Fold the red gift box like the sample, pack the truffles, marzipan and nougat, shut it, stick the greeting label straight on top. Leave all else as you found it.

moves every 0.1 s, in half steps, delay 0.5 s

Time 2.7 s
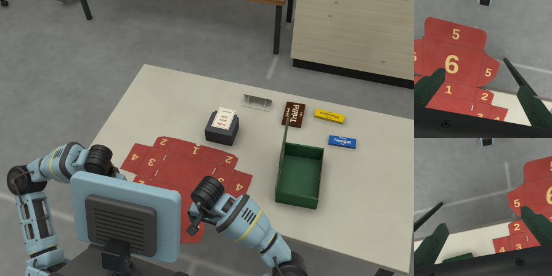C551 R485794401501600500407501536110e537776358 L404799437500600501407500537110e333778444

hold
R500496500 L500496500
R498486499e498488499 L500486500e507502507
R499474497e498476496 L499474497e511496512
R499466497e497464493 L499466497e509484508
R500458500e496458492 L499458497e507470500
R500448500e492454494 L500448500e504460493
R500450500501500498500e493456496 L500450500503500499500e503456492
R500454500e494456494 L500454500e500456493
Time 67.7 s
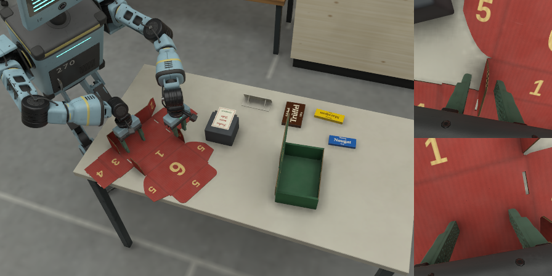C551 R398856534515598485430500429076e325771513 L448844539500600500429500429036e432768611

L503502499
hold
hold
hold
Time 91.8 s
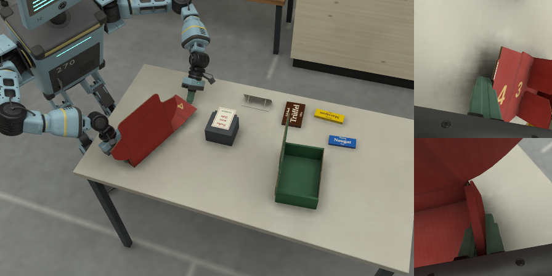C551 R392853514538589475431510428009e306769504 L455852583472572437447433447000e452781686

R503508502492500502500 L478458468496494495532
L471468464496494495500e505474482
L466478458495494497517e507476468
R503506502 L460494452496496495500
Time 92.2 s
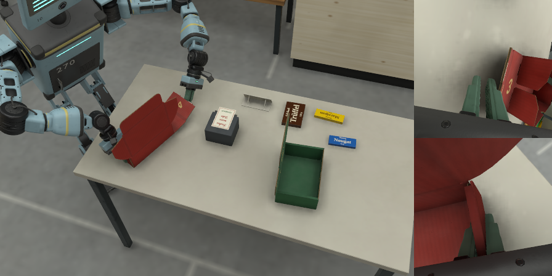C551 R392853514535589472431505428009e308769505 L454846581472572436447433447010e452779686

L459502449496496495500
L459508449499494494500
L461508450499494494500
L453516445502494494500
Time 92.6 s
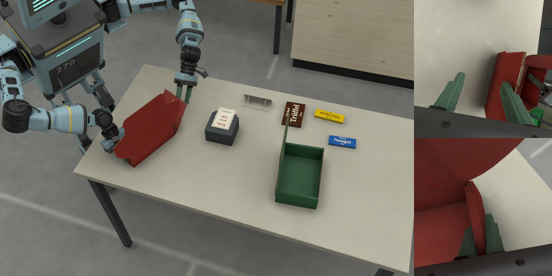C551 R392853514532589468430500428009e311768506 L449837575477571433448433447055e453774685

L461504443497494493500
L463502451497494493500
L467504456499494494496
R503506499495498497500 L479508470509496487500e496504452
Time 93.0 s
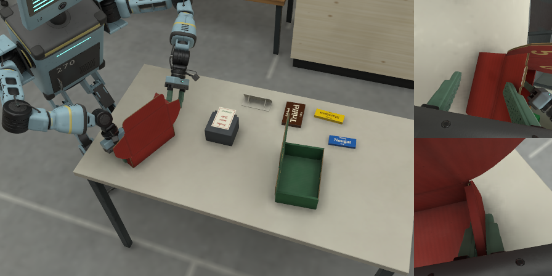C551 R392853513531589468429499429009e311769506 L441833566482568429448432448065e454770677

L492512483520500477491e493480445
L500512493525500473500e492472447
Re502502501 L499516497527500474496e490474443
L501518498528500476500
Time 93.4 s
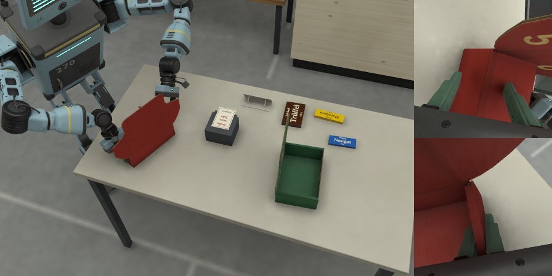C551 R392853514532589469430500429009e311769506 L432835555487567427448433447065e454769665

L501518498529500474495
L503522499528500473500
L502524501525502476494
L506524502521500480500
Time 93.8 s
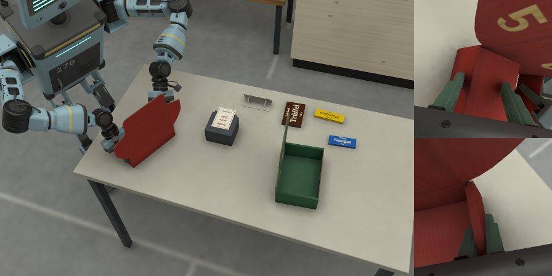C551 R392853514532589468430499429009e311768506 L429837551500578437439450438054e453765652

L507528500516500484500e481494456
L514540500519500479500e477500448
L518548502522500474497
L515544503520500477500
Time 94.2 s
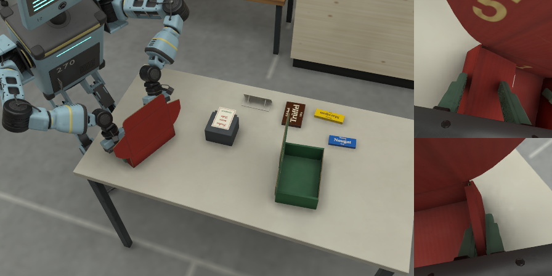C551 R392853514532589468430499429009e311768506 L429840551517587454432477431044e448761639

L513530502514500483491
L507512500
L501502498501498498490
L503500499499498502500
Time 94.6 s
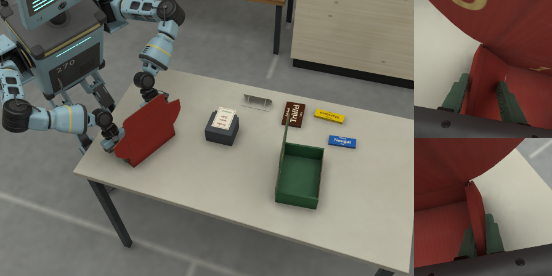C551 R392853514532589468430500428009e311768506 L430846550531589466429497429040e443761628

L503502502499498502490
L505502503499498502490
L505502503502498501490
L507502504502500501490
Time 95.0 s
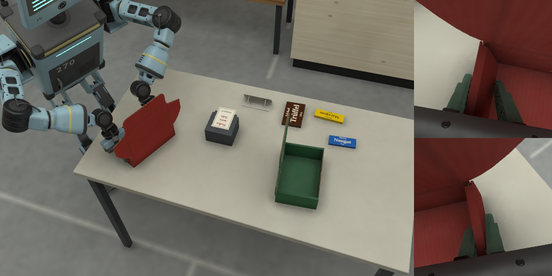C551 R392853514532589468430500428009e311768506 L432851550539588472429509430035e441762624

L507504504502500501490
L506504506501498503500
L504504505499498502500
L503504502499498502500
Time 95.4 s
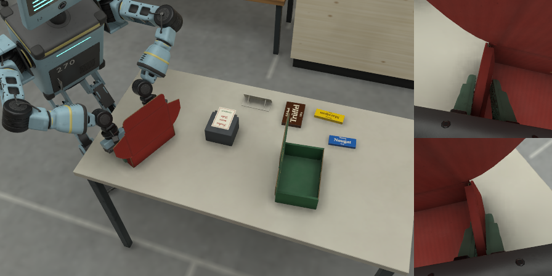C551 R392853514532589468430499428009e311768506 L433850551536588469429504429022e443763627

L503504502502498501497
hold
hold
L504510498503500499500
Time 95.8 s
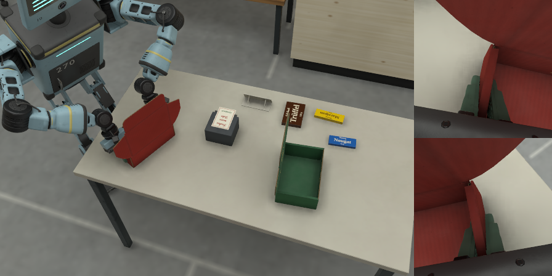C551 R392853514532589468430500428009e311768506 L433850552534588467429501430011e445763630

L504516493503502499500
L503524495
L504532498
L504540498e498520492
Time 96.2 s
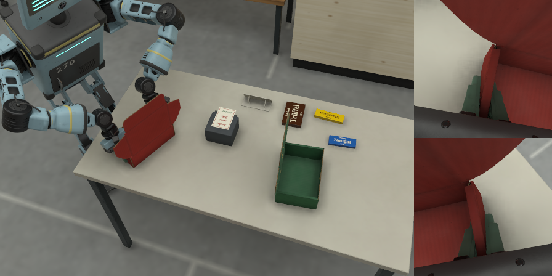C551 R392853514532589468430500428009e311768506 L433850552533588466429499429010e445763630

L504546498e496522488
L504544498
L504540498
L505526496
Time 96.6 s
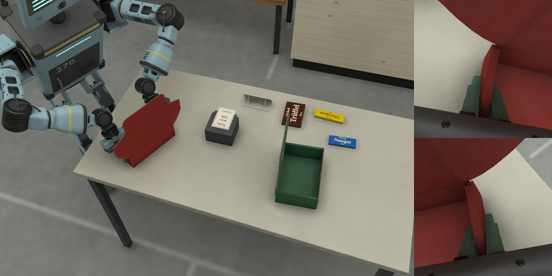C551 R392853514532589468430500429009e312768506 L433851551533588466429500430010e445764630

L505512496
L506506494
L506502494
hold
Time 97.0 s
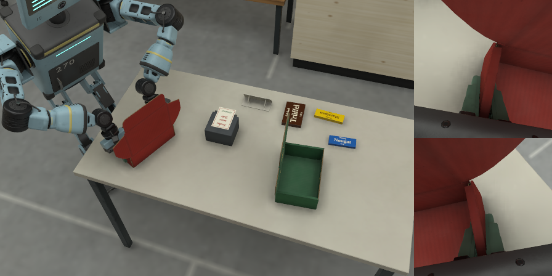C551 R392853514532589468430499429009e312768506 L433852552532589468429500430010e444764629

hold
hold
L504496493495500497503
L504488493496500495512
L500490493502500489500
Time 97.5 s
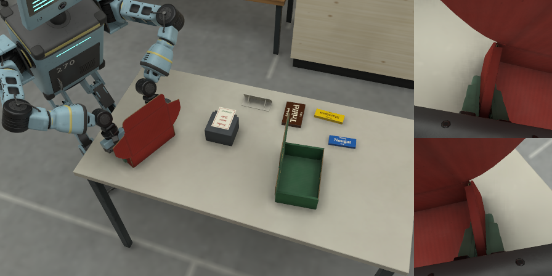C551 R392853514532589468430499429009e311768506 L433852552531590468428500430010e445764629

L496496492508500488496
L496502495
L497504498500500500493
L497504501496500502500
L497504501495500504495
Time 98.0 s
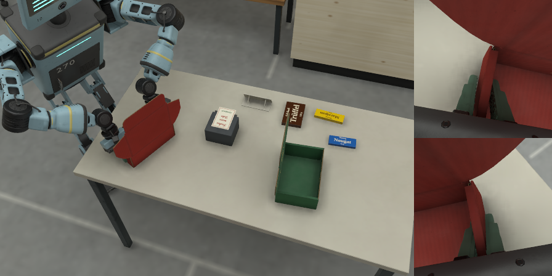C551 R392853514532589468430500428009e311768506 L434851551532589467428500430022e445763630

L499504502497500505500e504500508
L497504501496500507500e504500508
L500502500e503496507
Le500502500
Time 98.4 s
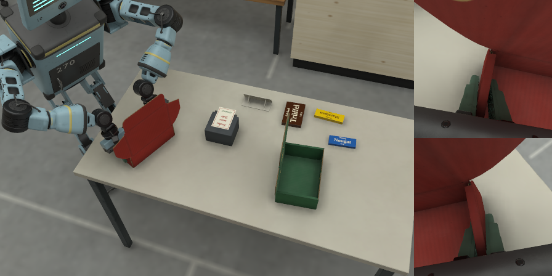C551 R392853513532589468430499428009e311768506 L434850551536588470429505430014e443763627

hold
hold
L497510501
L498516499
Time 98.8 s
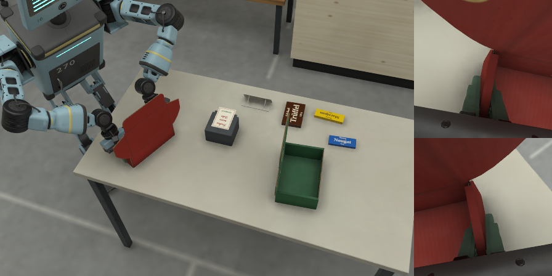C551 R392853514532589468431499428009e311768506 L434850551533588466429500430010e444763630

L500524500
L500528500
L500536500
L500544500
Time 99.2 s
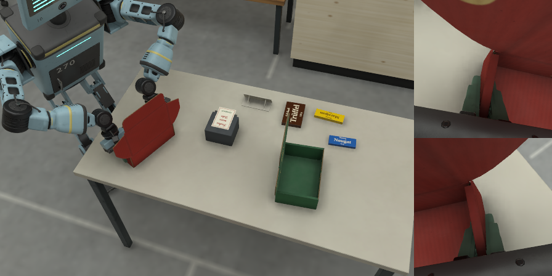C551 R392853514532589468431499428009e311768506 L434850551533588467429500430010e445763630

L500544500
L501540498
L503522499e499508497
L504506498
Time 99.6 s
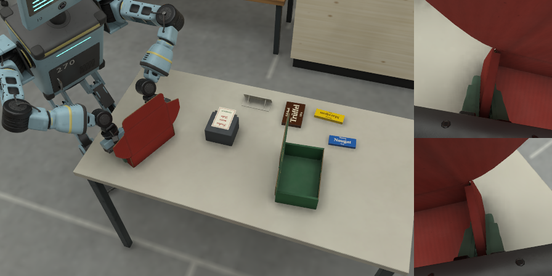C551 R392853514532589468430499428009e311768506 L434852551533588467429500429010e444764629

L503500495
L503498495
L503498495
L502500497
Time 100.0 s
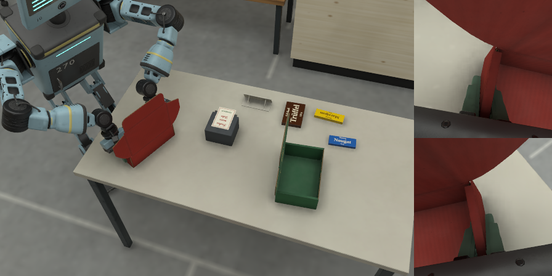C551 R392853514532589468430499428009e311768506 L433853551531590469429500429010e444765629

hold
hold
R501502498500500500500
hold
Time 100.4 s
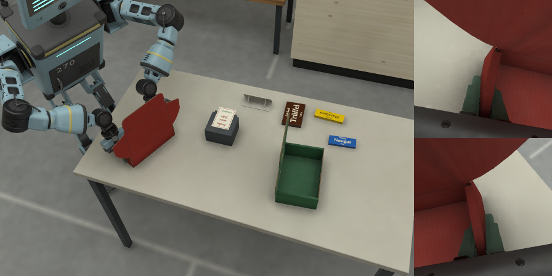C551 R392853514532589468430499428009e311768506 L433852551531590469429500429010e444764629

hold
hold
R500500500500500500500
hold
